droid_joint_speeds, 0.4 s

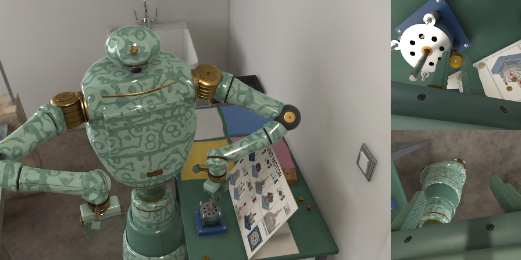R joints 98 53 -106 127 -122 93 -134, 354 -208 275, 0 1 -100, 1 -100 -1, 98. L joints 68 55 -119 136 66 -83 -28, 214 218 106, 0 0 -100, -56 83 0, 19. Torso joints 451. Base. Camera 1215 -180 1335, -74 23 -63, 32 95 -2

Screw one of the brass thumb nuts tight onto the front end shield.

[0.00, 0.00, 0.00, 0.00, 0.00, 0.00, 0.00, 0.11, 0.16, -0.04, -0.19, 0.00, -0.06, 0.13, -1.46, 0.85, 0.000, 0.000, 0.000, 0.000]
